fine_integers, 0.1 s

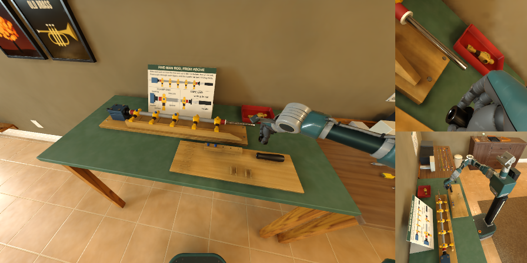R 547 -302 85, -2 -5 -100, 99 -15 -2, 11, tips 15 28 124, 15 65 125, 7 44 63, -10 41 57, -22 41 52. Base. Head 0 44. Camera 135 -5 530, 72 0 -70, 0 -100 0
54714,-30163,8504,23668,20294,-781,1106,1523,2842,12421,1520,6459,12505,679,4435,6350,-959,4117,5710,-2152,4086,5192,0,0,0,-15,7684

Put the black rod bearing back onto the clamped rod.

59652,-31763,8108,23691,20312,-594,0,1699,4744,11762,1837,4514,11834,677,4509,6306,-1042,4184,5670,-2122,4075,5175,-4,-7,0,-17,7684
